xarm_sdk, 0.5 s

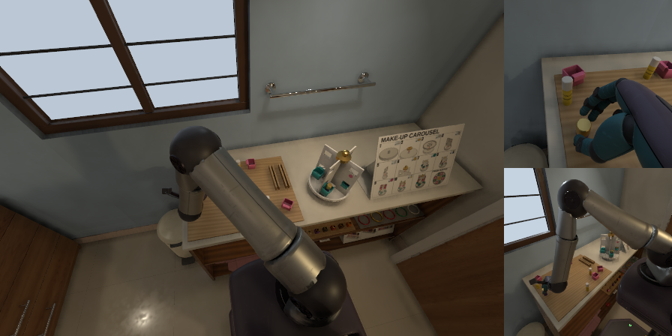R 533 308 61, 34 37 -86, 83 -55 9, 27, tips 15 26 124, 24 69 125, 6 68 125, -10 40 66, -21 39 59. Base. Head -11 52. Camera 16 141 852, 60 -12 -79, -20 -98 0
arm.set_servo_cartesian([533.4, 307.6, 60.9, 174.0, -29.8, 59.6])
arm.set_gripper_position(239)
arm.move_thumb(15.3, 26.4, 124.2)
arm.move_index(23.7, 68.6, 125.1)
arm.move_middle(6.3, 68.3, 125.1)
arm.move_ring(-9.7, 40.2, 65.8)
arm.move_little(-20.8, 39.1, 59.3)
base.move(0.0, 0.0, 0.0)
head.move(-11.4, 52.0)

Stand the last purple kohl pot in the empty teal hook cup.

arm.set_servo_cartesian([533.1, 307.0, 57.7, 174.1, -29.7, 59.4])
arm.set_gripper_position(119)
arm.move_thumb(15.3, 32.6, 124.1)
arm.move_index(23.8, 62.0, 125.7)
arm.move_middle(6.3, 60.4, 124.9)
arm.move_ring(-10.7, 40.1, 66.3)
arm.move_little(-21.8, 39.1, 59.4)
head.move(-11.2, 52.0)
